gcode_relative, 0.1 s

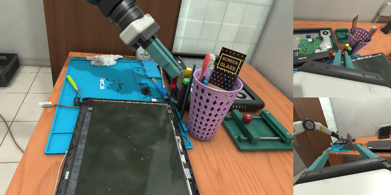R 562 -24 256, 30 95 -7, 95 -30 1, 110. L 805 686 112, 73 28 -62, 36 -93 0, 11. Camera 1041 243 343, -48 69 -54, 77 62 12

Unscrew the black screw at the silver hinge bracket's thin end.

T1 G91 G1 X0.0 Y-0.1 Z0.0
T2 G91 G1 X0.5 Y-0.4 Z-0.4 A0.1 B0.0 C4.0 S0.0
